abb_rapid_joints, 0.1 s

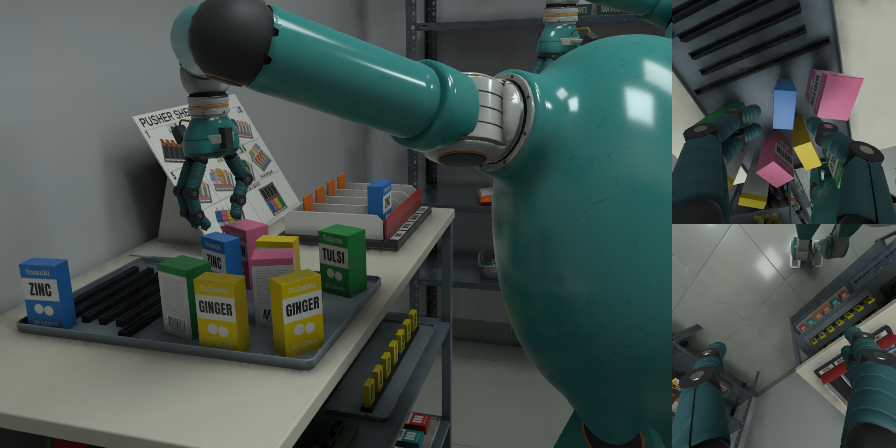R joints 114 83 -53 131 125 -103 -9, 310 -206 247, 0 -1 -100, 0 100 -1, 126, tips 0 -75 146, 12 74 147, -12 74 147. L joints 87 119 -68 116 -70 85 -54, 349 469 140, -1 0 -100, 29 -96 -1, 50, tips 0 34 146, 12 -33 147, -12 -33 147. Torso joints 438. Base. Camera -626 830 400, 83 -48 -27, -51 -86 -4
T_ROB_R: MoveAbsJ [113.6,83.3,-52.9,131.1,125.4,-102.9,-9.4], vmax, fine, tool0;
T_ROB_R: g_MoveTo 126.1;
T_ROB_R: Set_thumb [0.0,-74.9,145.6];
T_ROB_R: Set_index [11.5,73.6,146.7];
T_ROB_R: Set_middle [-11.5,73.6,146.7];
T_ROB_L: MoveAbsJ [87.2,118.7,-68.3,115.7,-70.4,84.6,-53.7], vmax, fine, tool0;
T_ROB_L: g_MoveTo 49.9;
T_ROB_L: Set_thumb [0.0,33.8,145.6];
T_ROB_L: Set_index [11.5,-33.3,146.9];
T_ROB_L: Set_middle [-11.5,-33.0,146.7];
Set_torso [438.5];
Set_base [0.0,0.0,0.0];

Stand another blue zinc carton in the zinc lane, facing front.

T_ROB_L: MoveAbsJ [86.2,118.5,-69.1,116.2,-71.1,82.9,-53.5], vmax, fine, tool0;
T_ROB_L: g_MoveTo 41.2;
T_ROB_L: Set_thumb [0.0,28.8,145.6];
T_ROB_L: Set_index [11.5,-28.3,146.9];
T_ROB_L: Set_middle [-11.5,-28.0,146.7];
